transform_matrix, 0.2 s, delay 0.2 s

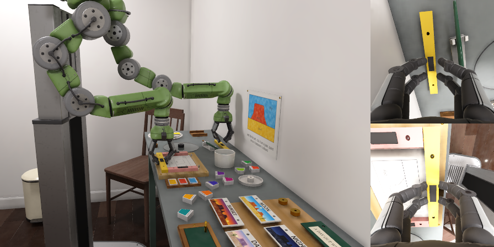R 309 -85 31, 0 0 -100, -98 -18 0, 16, tips 18 -15 145, 18 18 145, -18 18 145, -18 -15 144. L 598 213 43, -1 0 -100, -100 -6 1, 20, tips 18 18 147, 18 -18 146, -18 -18 147, -18 17 146. Base. Camera 381 -1184 413, 2 98 -20, 100 -2 1
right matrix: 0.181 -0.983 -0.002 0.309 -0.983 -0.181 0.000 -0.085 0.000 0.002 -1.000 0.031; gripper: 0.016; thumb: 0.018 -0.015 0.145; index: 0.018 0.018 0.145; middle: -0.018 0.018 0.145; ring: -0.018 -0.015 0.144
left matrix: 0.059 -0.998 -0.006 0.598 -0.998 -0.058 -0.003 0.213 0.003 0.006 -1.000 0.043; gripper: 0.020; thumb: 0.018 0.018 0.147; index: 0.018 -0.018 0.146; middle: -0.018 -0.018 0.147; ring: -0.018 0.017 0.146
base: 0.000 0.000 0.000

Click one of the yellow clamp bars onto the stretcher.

right matrix: 0.177 -0.984 -0.002 0.310 -0.984 -0.177 0.001 -0.085 -0.001 0.001 -1.000 0.042; gripper: 0.020; thumb: 0.018 -0.017 0.144; index: 0.018 0.019 0.145; middle: -0.018 0.019 0.145; ring: -0.018 -0.016 0.145
left matrix: 0.169 -0.986 0.001 0.600 -0.986 -0.169 -0.002 0.213 0.002 -0.001 -1.000 0.027; gripper: 0.032; thumb: 0.018 0.024 0.147; index: 0.018 -0.024 0.146; middle: -0.018 -0.024 0.147; ring: -0.018 0.024 0.146
